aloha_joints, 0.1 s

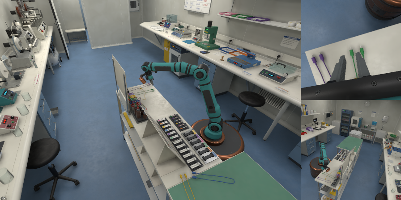R joints 45 20 80 -12 92 -45, 556 -566 86, -29 0 -96, -1 100 0, 24. Camera 1104 882 981, -28 -76 -59, -94 35 -1
[0.790, 0.344, 1.392, -0.209, 1.607, -0.787, 0.22]

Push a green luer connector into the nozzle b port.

[0.789, 0.346, 1.402, -0.209, 1.596, -0.786, 0.22]
